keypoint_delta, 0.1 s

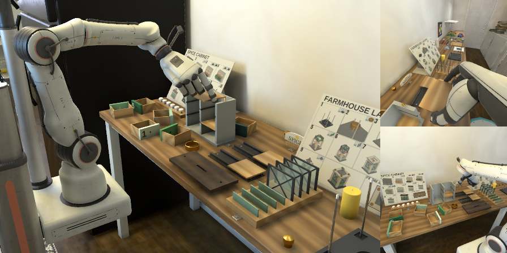R 41 436 1335, 44 86 26, 50 0 -86, 71, tips 21 4 177, 21 129 178, 9 64 89, -14 60 80, -31 59 73. Base. Camera 694, -1 39 92, 100 2 0

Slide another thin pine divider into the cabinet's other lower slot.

R479536537506500488491501514t501519500i501481501m500499500r500500500l501500501 B500500500
